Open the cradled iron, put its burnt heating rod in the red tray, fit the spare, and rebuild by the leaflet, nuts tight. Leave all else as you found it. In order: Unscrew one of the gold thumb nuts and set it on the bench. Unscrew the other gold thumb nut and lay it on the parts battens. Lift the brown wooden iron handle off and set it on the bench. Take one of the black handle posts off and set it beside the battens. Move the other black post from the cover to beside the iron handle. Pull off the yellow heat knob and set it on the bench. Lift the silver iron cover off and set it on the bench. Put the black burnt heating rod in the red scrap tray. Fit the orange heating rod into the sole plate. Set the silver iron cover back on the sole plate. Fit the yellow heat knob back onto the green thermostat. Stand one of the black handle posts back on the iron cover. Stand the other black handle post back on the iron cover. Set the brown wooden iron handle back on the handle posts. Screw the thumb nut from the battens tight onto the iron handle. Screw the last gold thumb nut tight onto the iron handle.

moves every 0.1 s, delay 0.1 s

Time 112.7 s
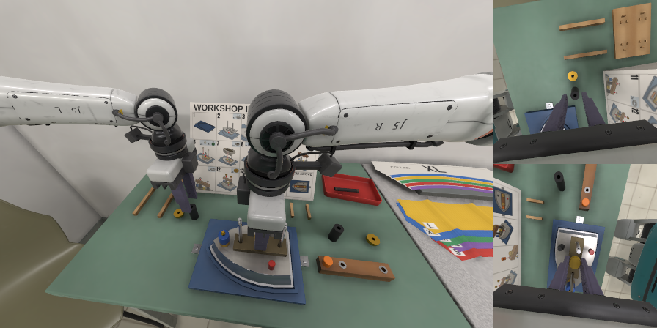C539 R507587293500600500489500401027e581514286 L460593322500600500511500599036e394512288

R500507500
R500507500
R500506500
R500503500
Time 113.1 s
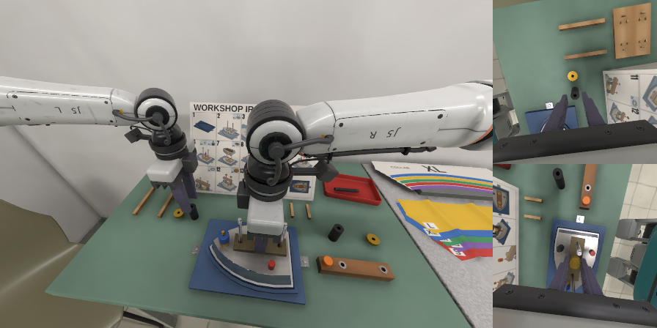C539 R507590293500600500489500401027e581515286 L460593322500600500511500599036e394512288

hold
hold
R500500500500500500511
hold
hold
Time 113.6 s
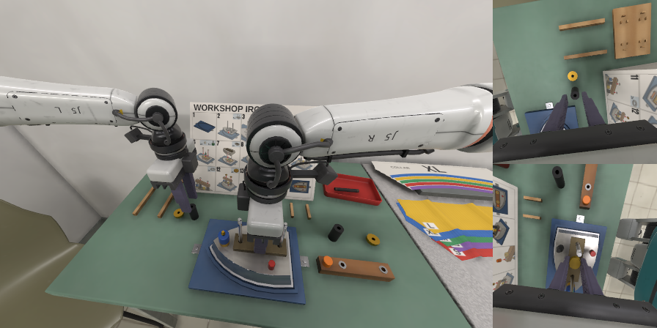C539 R507591293500600500489500401027e581516287 L460593322500600500511500599036e394512288

hold
hold
hold
R500497500
R500492500
